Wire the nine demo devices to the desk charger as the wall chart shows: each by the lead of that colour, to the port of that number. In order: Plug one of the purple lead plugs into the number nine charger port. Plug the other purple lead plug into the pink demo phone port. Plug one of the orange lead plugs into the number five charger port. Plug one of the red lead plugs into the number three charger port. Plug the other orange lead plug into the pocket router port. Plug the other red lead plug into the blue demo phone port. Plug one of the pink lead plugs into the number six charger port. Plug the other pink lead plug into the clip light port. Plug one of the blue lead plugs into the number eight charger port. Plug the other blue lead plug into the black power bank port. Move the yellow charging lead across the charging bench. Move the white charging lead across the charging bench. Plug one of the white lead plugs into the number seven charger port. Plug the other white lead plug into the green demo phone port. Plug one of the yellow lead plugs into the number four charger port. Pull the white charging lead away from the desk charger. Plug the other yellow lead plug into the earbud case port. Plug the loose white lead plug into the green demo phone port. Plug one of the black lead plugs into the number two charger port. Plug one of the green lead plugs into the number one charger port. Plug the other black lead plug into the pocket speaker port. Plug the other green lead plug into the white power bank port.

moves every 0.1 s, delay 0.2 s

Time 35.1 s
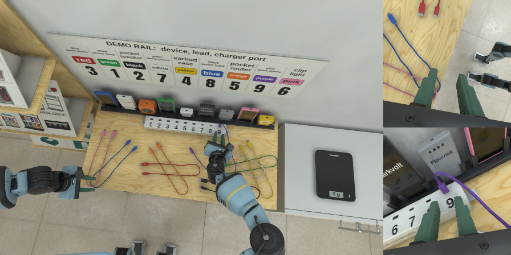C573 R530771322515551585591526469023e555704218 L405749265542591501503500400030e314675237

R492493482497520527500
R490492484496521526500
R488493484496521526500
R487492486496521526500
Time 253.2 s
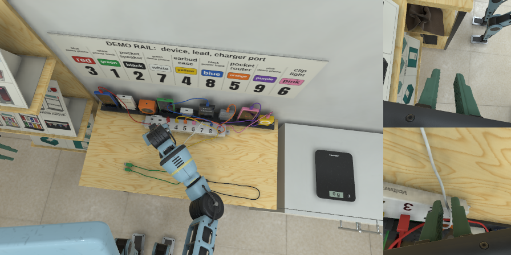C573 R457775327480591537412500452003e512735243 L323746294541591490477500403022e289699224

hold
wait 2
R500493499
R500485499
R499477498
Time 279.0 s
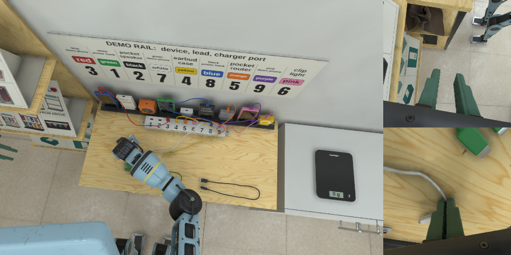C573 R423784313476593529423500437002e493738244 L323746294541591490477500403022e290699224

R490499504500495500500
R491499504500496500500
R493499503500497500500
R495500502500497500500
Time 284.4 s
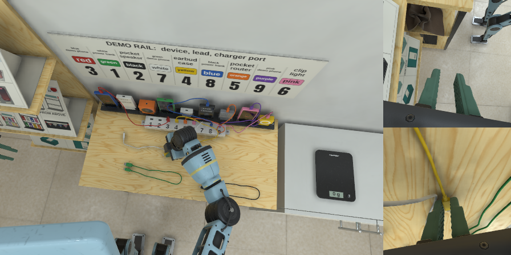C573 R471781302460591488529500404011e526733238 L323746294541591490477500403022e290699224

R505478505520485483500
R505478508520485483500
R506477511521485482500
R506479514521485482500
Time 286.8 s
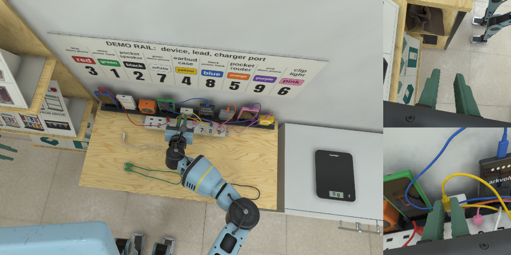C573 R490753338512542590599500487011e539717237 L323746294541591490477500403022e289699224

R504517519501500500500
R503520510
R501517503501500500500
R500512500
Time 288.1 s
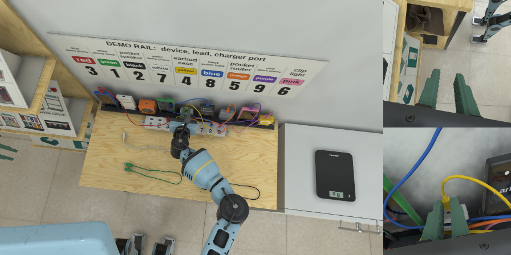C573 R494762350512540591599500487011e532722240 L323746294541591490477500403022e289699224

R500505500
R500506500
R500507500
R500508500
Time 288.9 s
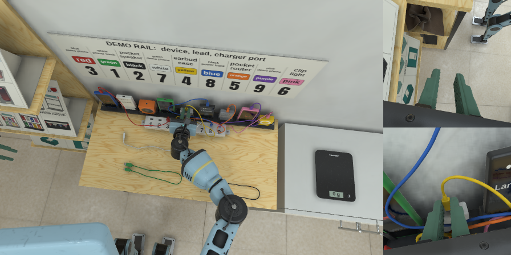C573 R493764350512539591599500487011e532724239 L323746294541591490477500403022e290699224

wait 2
R500509500
R500511500
R500512500
R500512500
R500513500
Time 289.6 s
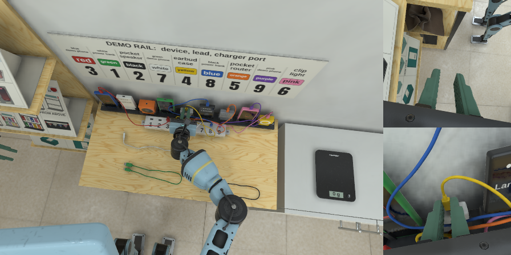C573 R493764350512538592599500487011e532724239 L323746294541591490477500403022e290699224

hold
R500511500
R500512500
R500513500
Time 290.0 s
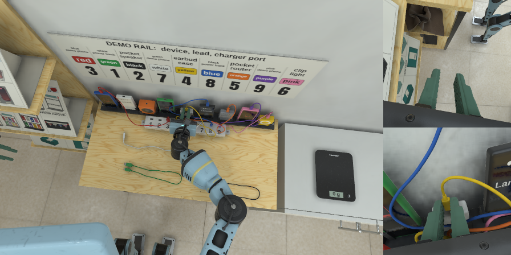C573 R493765350512538592599500487011e531724239 L323746294541591490477500403022e290699224

hold
hold
R500504501498500500500
R500505500
R500503500498500500500
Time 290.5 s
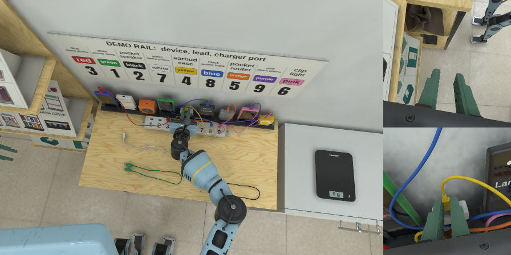C573 R493765350512538592599500487011e531725239 L323746294541591490477500403022e290699224

R500501500
R500500500
hold
hold
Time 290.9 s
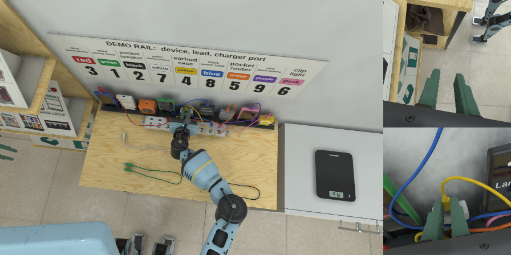C573 R493765350512540591599500487011e532724240 L323746294541591490477500403022e289699224

R500500500500500500512
hold
hold
hold
hold
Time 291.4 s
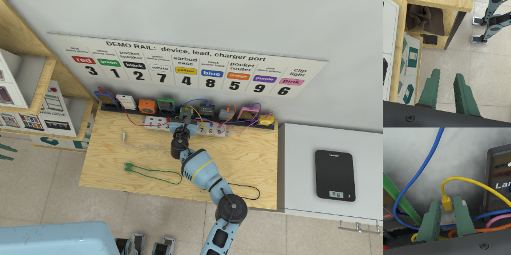C573 R493765350512540591599500487023e532724240 L323746294541591490477500403022e289699224

hold
R498497488 L513499495497495502500
R497494475 L528497489494489504500
R496490464 L541494483492483506500
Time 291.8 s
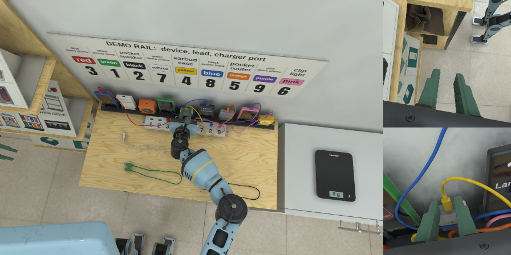C573 R493765349512540591599500487023e532724240 L323746294541591490478499402022e289699224

R495488458500500500503 L550492480491478507500
R495489462500501501500 L554492479490477508500
R497492470499502505500 L556493480490477508500
R498495478499506516500 L557495484491476508500e512499524
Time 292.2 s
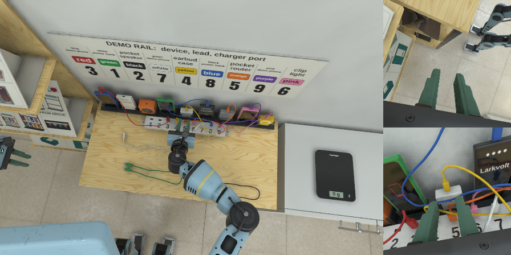C573 R491759331512540591599501486026e542723232 L346743285534593488511484402022e290698225

R498496484499510526500 L558497489492476509500e518498532
R498497486498512530500 L558500495493477509500
R497496486498512531500 L558503502494476509500
R498499485498512530500 L558506509495476509500
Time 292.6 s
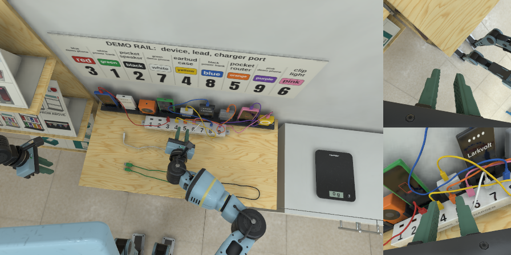C573 R490757324510544589593528476026e545725228 L368741279527596487542477412022e295698234

R498497485498513530500 L557507514497476509500e546500545
R497496485497513530500e505507490 L553511521498476508500e549498541
R496495485496513530500 L548514529499476508500
R495494485495514530500 L540516539500476508500
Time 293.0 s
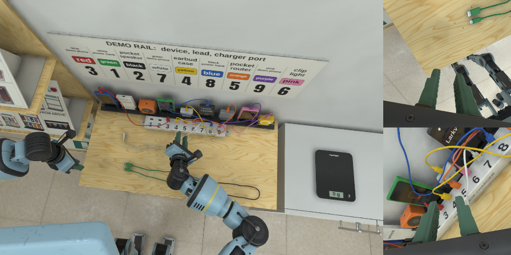C573 R489756316503551586559568457026e548730221 L396745285516598489577480439022e319699258

R494496485495514529500 L531519547501477508500
R494494486495514529500 L524522551502477508500
R493493486494514529500 L519524553504476507500e548503514
R492493487493515529500 L515528553505476506500e547505510
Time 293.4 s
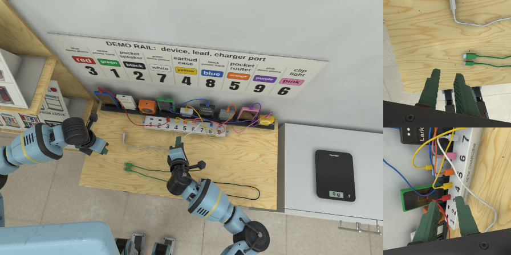C573 R486753309496557582513582444026e549734217 L412753304507599493595491470022e342701269

R490492488492515528500 L512532550505478505500
R489492488491515528500 L508536539504487503500
R489491489491515527500 L505533529
R488491489490516527500 L502529519
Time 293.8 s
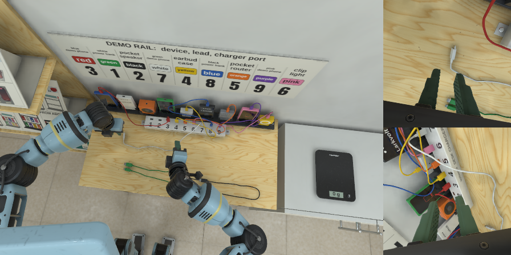C573 R482750304488563577464570438026e547739215 L418766325500600499600500499022e363705272

R488491489489516527500 L500522512501500500500
R488491490488516526500 L498512506
R488490490487517525500
R488490489487518524500
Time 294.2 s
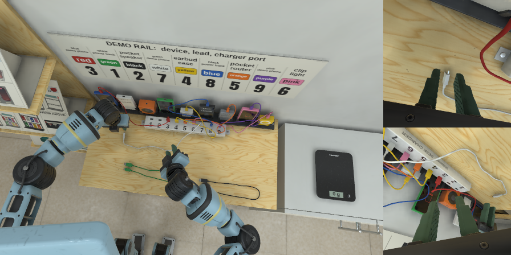C573 R477746299479568570427537443026e542744216 L419776331500600500600500499022e372709271

R487490488486518524500 L499501500
R487490489485518523500
R488490489484518522500
R488490489483518521500
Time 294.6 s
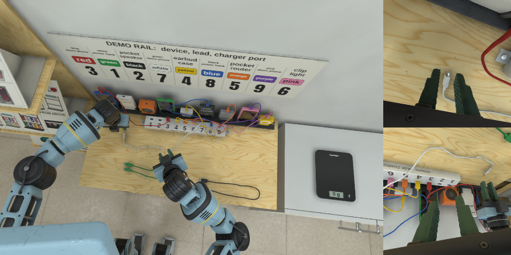C573 R471741294471573562407495463026e534749219 L419776331500600500600500499022e371710271

R488490489483519520500e480505510
R489491489484517518500e486501510
R490492491486514514500e496495509
R493494494490511510500e504490508
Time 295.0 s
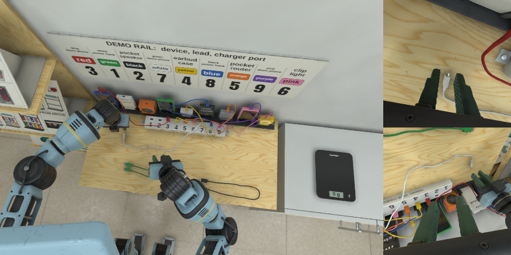C573 R467737289464576554408463491026e527751222 L419776331500600500600500499022e371710271

R496496495493508507500e507490506
R498498497496504504500e505494503
R499499499498501501500
hold
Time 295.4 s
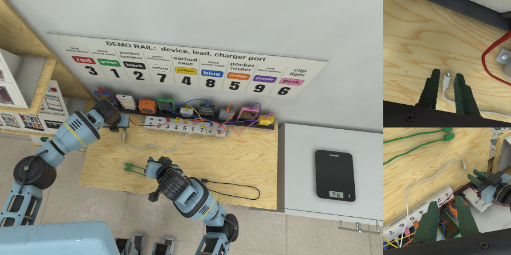C573 R464735286461578548414450510026e527748226 L419776331500600500600500499022e371710271

hold
L502509499500499500495
L504517498499498500500
L503519498499498501500
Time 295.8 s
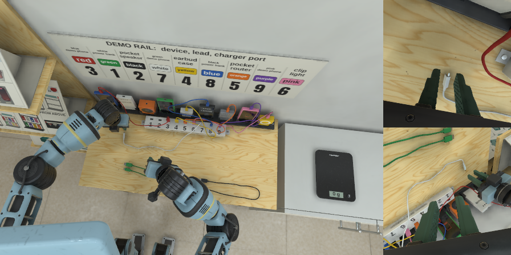C573 R464735286461579548414450511026e527748226 L419776331500600500600500500022e371710271

L501514499
L500511500500499500500
L500507500
L500504500
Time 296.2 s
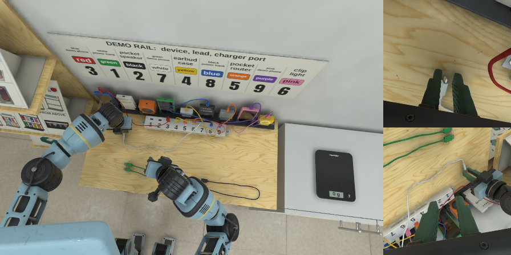C573 R464735286461579548414450511026e527748226 L420784330499600499600501502017e375714270

hold
hold
hold
L500499499501500500500
L500499499501499500483
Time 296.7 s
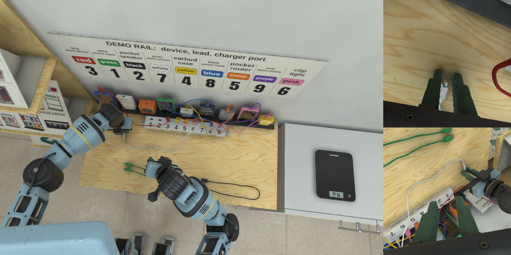C573 R464735286461579548414450511026e527748226 L420785330500600499600500502017e376715270

hold
hold
hold
hold
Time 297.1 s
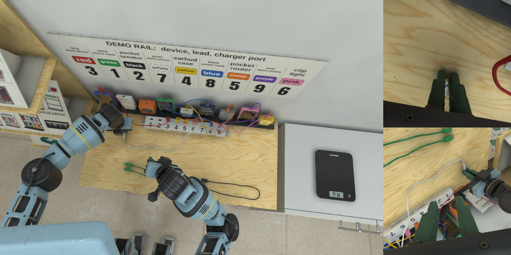C573 R464735286461579548414450511026e527748226 L420785330500600500600500503002e374715270

L500500499
hold
hold
hold
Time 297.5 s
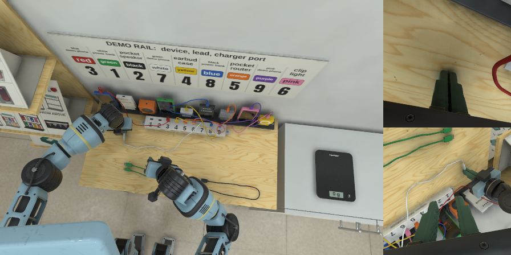C573 R464735286461579548414450511026e527748226 L420785330500600500600500503001e374715270

R495508505 L500487501
R491516511 L501474500500500499500e489484503
R489521513 L505464498500501491500e475482505
R488523513 L510461494499503483500e465487503
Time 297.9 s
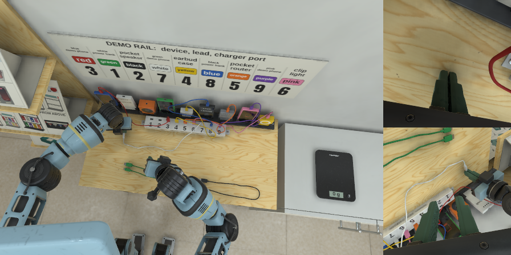C573 R462738289461579548414450511026e526749226 L420779330500600500600500503001e372711271

R490519511 L519465488498504476500
R493513508 L528471482498504472500
R497507504 L534481476498504471500
R499503501 L537488473498504471500
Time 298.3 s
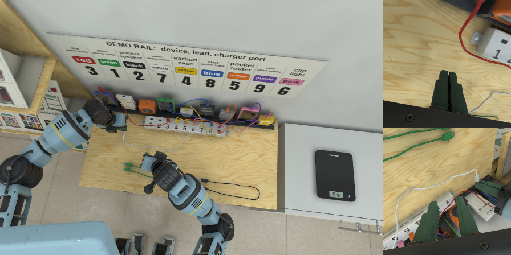C573 R458746294461579547414450511026e523751225 L428764325533594498594467499001e356710271

L538492472498504471500
L537493472499504471500e487531487
L532494475499503474500e492529487
L527495479499503478500e497528488
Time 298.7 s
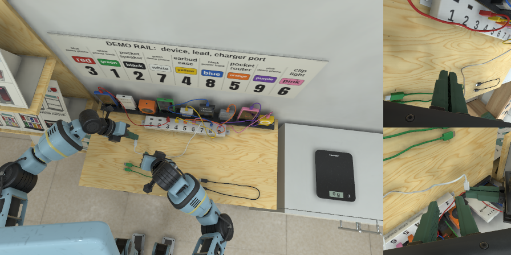C573 R457747294461579548414450511026e523752225 L442759314565576493575434495001e350719268

L521497484499502483500e501524491
L515497489499502488500e502517493
L508498495499501494500
L502500498500500498500
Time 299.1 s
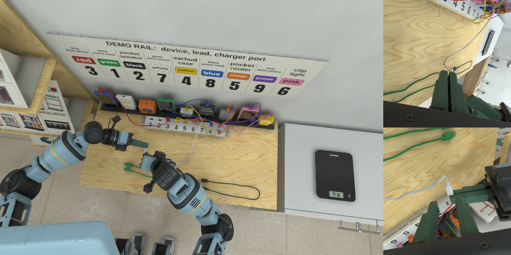C573 R457747294461579548414450511026e523752225 L452757306584553490553415494001e347730263

L500500500500500499500
hold
hold
hold
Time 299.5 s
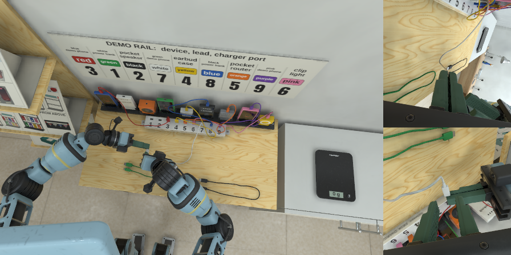C573 R457747294461579548414450511026e523752225 L454757305586550489549413494001e348733262

R498506502500500501497
R495512505500500503500
R493516506500501503500
R493515507500501503500
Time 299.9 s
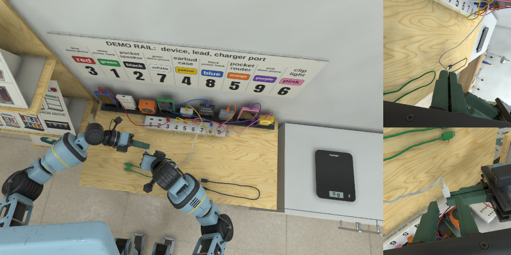C573 R457749295460578547415449511023e523752224 L454757305586550489549413494001e348732262

R493513507
R494509506
R496506504
R498505502
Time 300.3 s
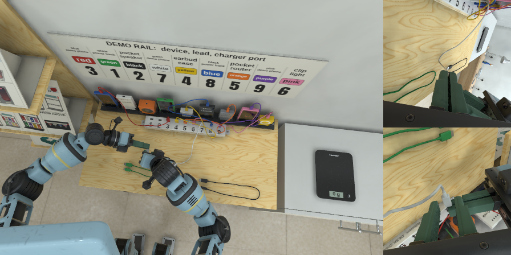C573 R453755298457577548417446512023e520755222 L454757305586550489549413494001e348732262

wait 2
R500500500
hold
R500500500499500500477
hold
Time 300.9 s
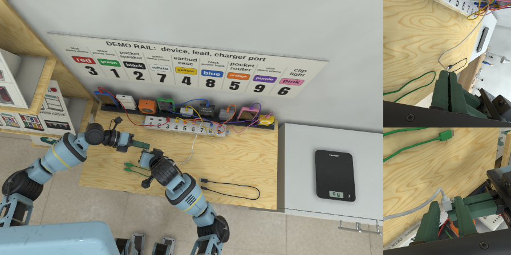C573 R453757299457577548417446512023e519756222 L454757305586550489549413494001e348732262

R500500500500500500500
hold
hold
hold
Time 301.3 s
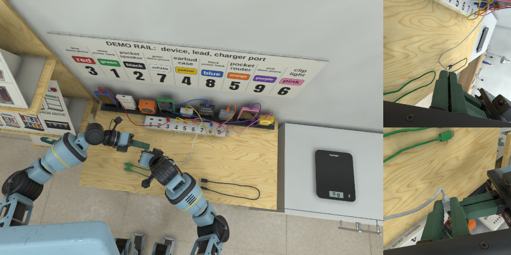C573 R453757299457577547417446512011e519756222 L454757305586550489549413494001e348733262

L500500500500500500513
hold
hold
hold
L497498500
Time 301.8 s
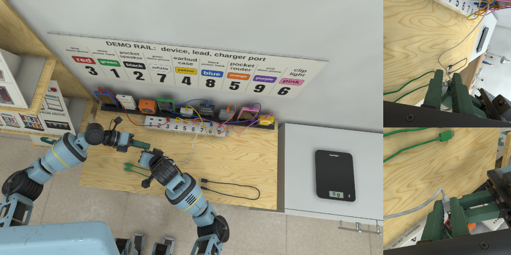C573 R453757299457577547417446512011e519756222 L454757305586550489549413494014e348733262

L491495501
L484491502
L478487503
L476486503
L479488502
